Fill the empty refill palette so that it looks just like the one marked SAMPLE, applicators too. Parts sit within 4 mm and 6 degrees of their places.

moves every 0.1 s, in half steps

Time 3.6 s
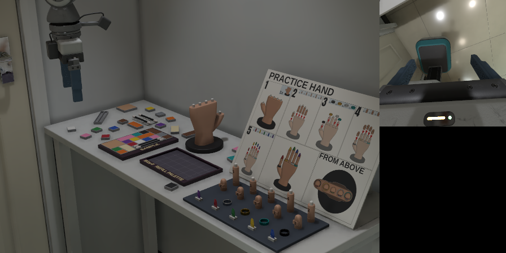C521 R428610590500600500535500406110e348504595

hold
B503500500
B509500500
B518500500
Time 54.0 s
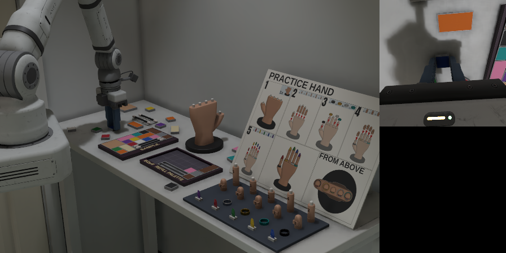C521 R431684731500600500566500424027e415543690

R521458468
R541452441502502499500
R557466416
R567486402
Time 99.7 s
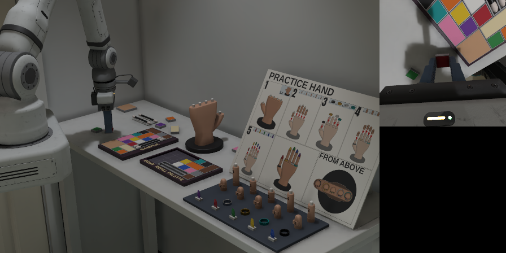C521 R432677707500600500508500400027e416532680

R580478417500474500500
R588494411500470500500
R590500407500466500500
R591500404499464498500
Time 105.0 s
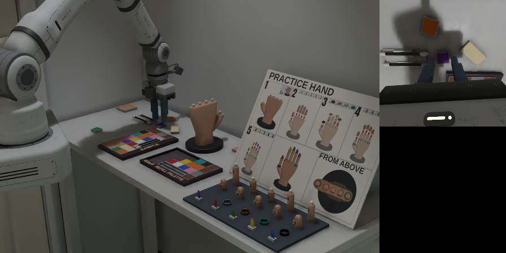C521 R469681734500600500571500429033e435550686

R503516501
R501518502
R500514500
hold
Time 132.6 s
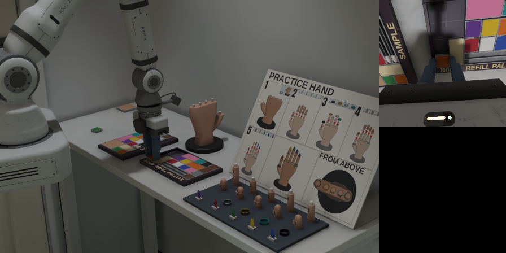C521 R466683663500600500562500421027e448533653

hold
R500500500
hold
R500498500
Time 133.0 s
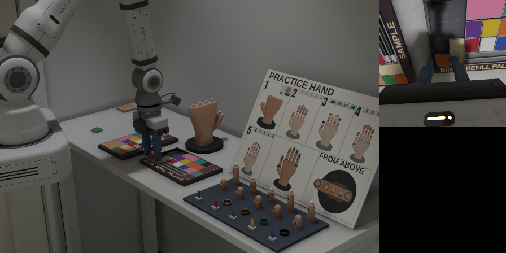C521 R466683663500600500562500422037e448533653

R498486501
R495474507
R477466529
R457466555500498500500
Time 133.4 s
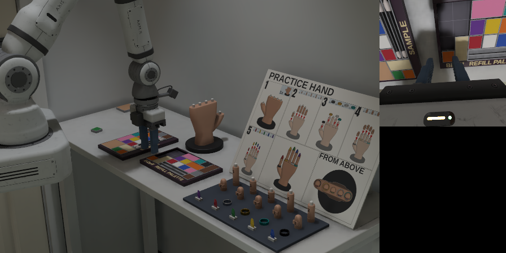C521 R464678666500600500562500422037e443530653

R442476577500494500500
R433490589500492500500
R428498594501492502500
R428500597501492502500
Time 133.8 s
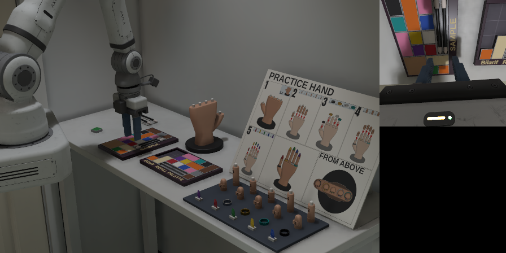C521 R451675684501600500566500425037e431527664

R428500597501492502500
R428500597501492502500
R428500597501492502500
R428500597500492500500
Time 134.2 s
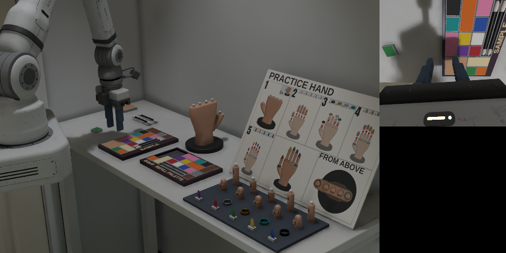C521 R434675707500600500571500429037e419529675

R428502597500492500500
R428504594501494502500
R437512585503496501500
R448522572503496501500
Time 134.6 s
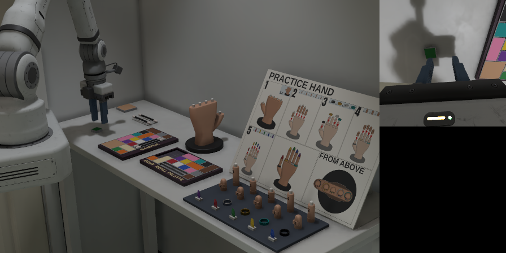C521 R420677726501600500574499432037e408534685

R468528545
R487528518501498502500
R497516504
R500506500
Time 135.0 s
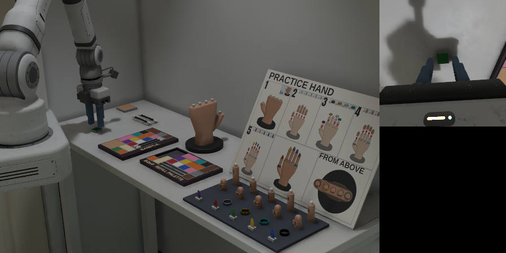C521 R417681730500600500574500433037e406539690

hold
hold
hold
R500508500
R500516500
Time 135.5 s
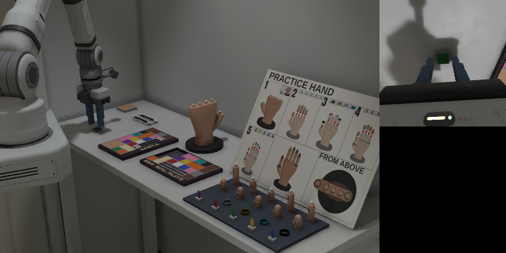C521 R417682730500600500574500433037e406540690

R500518500
R500514500
hold
R500502500
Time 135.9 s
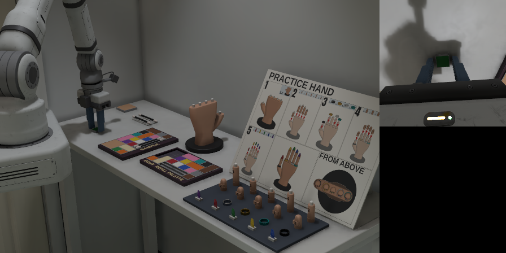C521 R417685730500600500574500433037e406542692

hold
hold
R500500500500500500488
hold
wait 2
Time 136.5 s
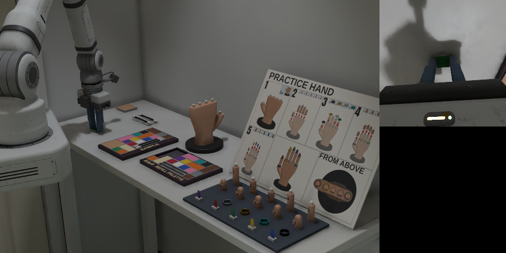C521 R417685730500600500574500433027e406542692

R502492499
R502478499
R513464486500502500500
R530454463
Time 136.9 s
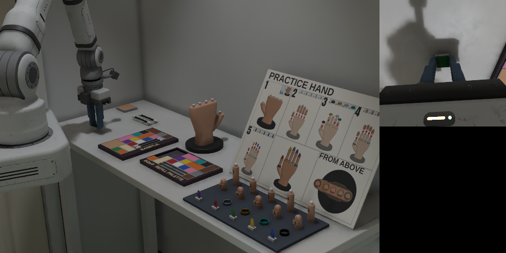C521 R418681729500600500574500433027e407538689

R552458442500504500500
R568476424500506500500
R576492415498508501500
R581498410497508499500
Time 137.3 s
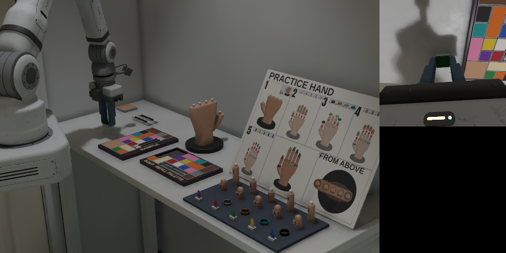C521 R431675714499600500571501430027e415531679

R581500410499508498500
R581500410499508498500
R581500410500508500500
R581500410500508500500
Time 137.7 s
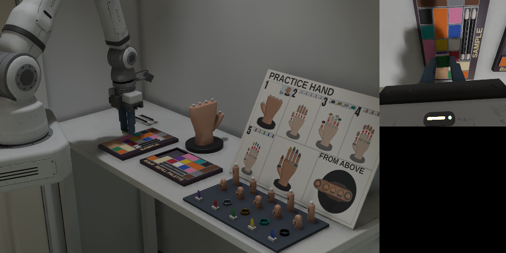C521 R446675697500600500568500426027e428529669

R581500410499508498500
R581500410499508498500
R576504415499506498500
R570512423499504498500
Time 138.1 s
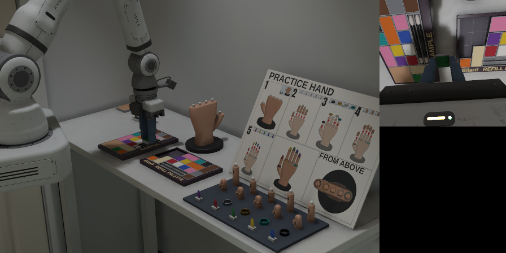C521 R465675675500600501563501422027e440529656

R552520444497504499500
R528526471
R510522490
hold
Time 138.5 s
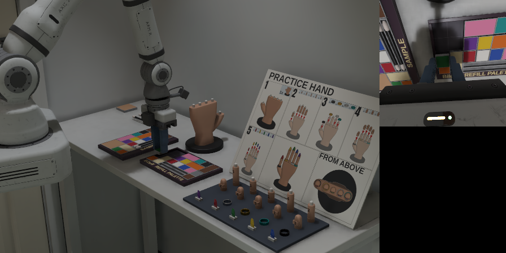C521 R472680668500600500562500421027e447533653

hold
hold
hold
hold
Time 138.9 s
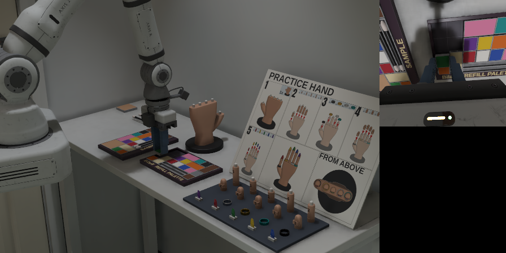C521 R472680668500600500562500421027e447533653

R500504500
R500508500
R502510499
R500512500
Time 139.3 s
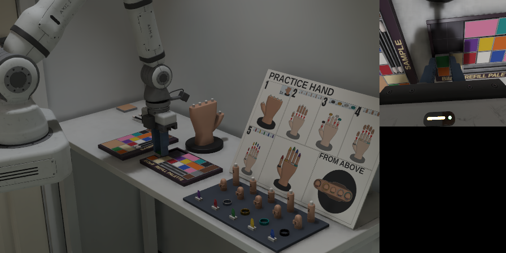C521 R472682667500600500562500421027e448534654

R499510498
R496506497
hold
hold
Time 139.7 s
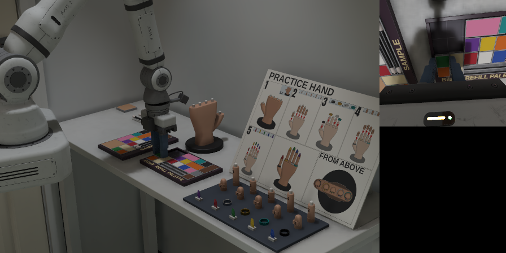C521 R471683667500600500562500421027e449535654

hold
R500500500500500500538
hold
hold
hold
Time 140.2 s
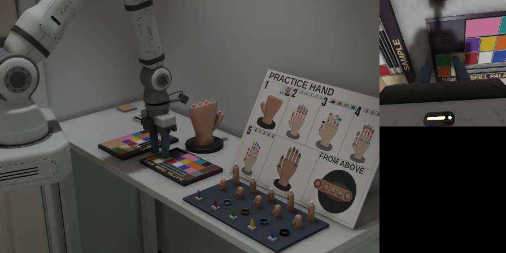C521 R471683667500600500562500421045e449535654

hold
hold
hold
hold
R500498500
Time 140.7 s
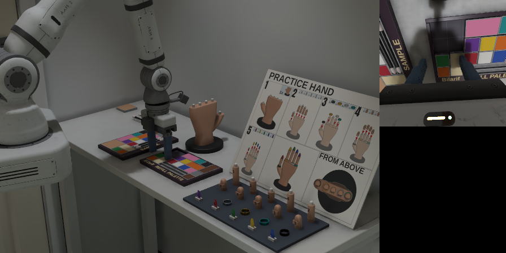C521 R471683667500600500562500421065e449535654

R499484503500498500500
R497470511500496500500
R488464541502488499500
R477466574500478500500
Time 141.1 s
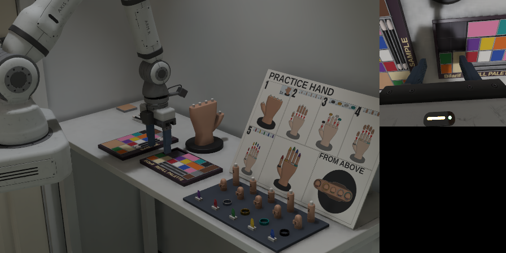C521 R471679669500600500563500423065e445531654

R469478601500466500500
R466490617500458500500
R463498620501454502500
R464500622501450502500
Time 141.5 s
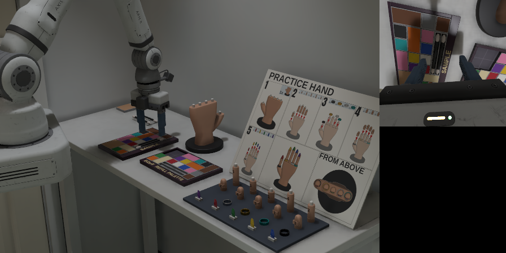C521 R464675694500600500584500446065e436532666

R463500620501446502500
R464500622500444500500
R464500622502442499500
R464500622503442501500
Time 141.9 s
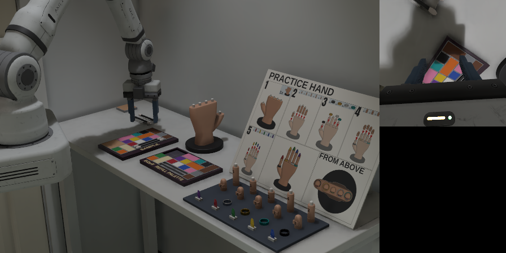C521 R456675721500600499599499484065e428538679

R463500620501442502500
R463500620500444500500
R463500620502446499500
R463500620503448501500
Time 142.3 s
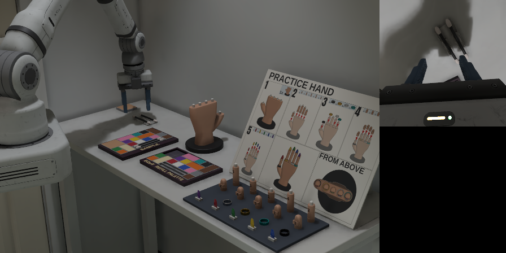C521 R449675747500600499597500526065e422547691

R466500621501452502500
R465502619500456500500
R467512610502464499500
R471522593503472501500
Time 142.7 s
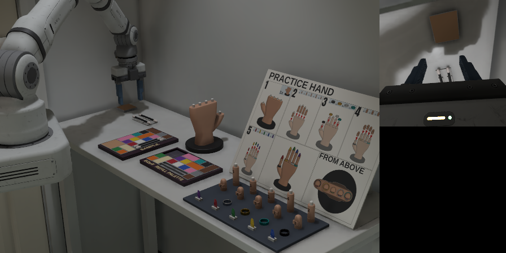C521 R442675769500600499585500553065e416562702

R484528559503484501500
R496528525
R498518505502498499500
hold
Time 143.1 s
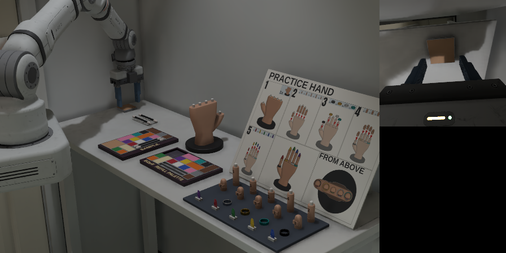C521 R439681780500600500579500562065e415571706

hold
hold
hold
hold
R501508497500502500500
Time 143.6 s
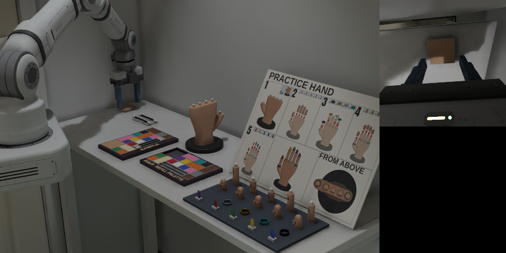C521 R439681780500600500578500562065e415571706

R503516496
R501518497
R500514500
R500508500
